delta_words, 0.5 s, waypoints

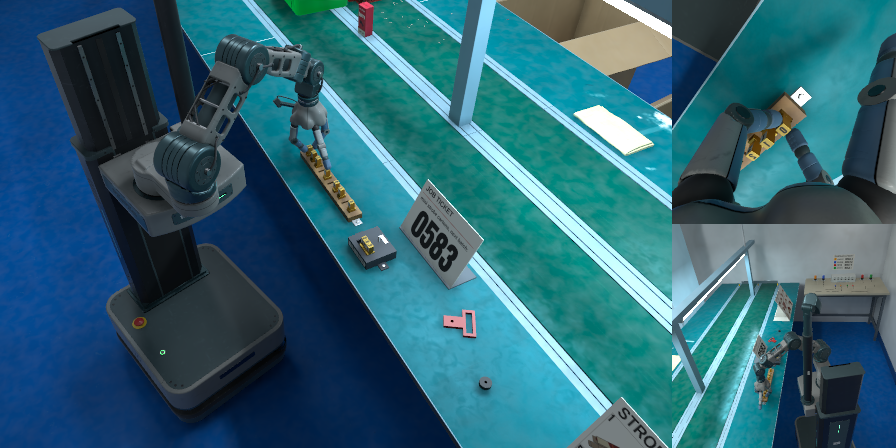R -75 1133 1411, 0 100 0, 89 0 45, 15, tips 0 -17 157, 124 0 138, 0 17 157, -124 0 138. Base. Camera 1935, 0 72 69, 100 0 0

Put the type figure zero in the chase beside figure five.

R right 1 tipaway 0 close 15t500509497i497500503m500487494r504500503 B500500499
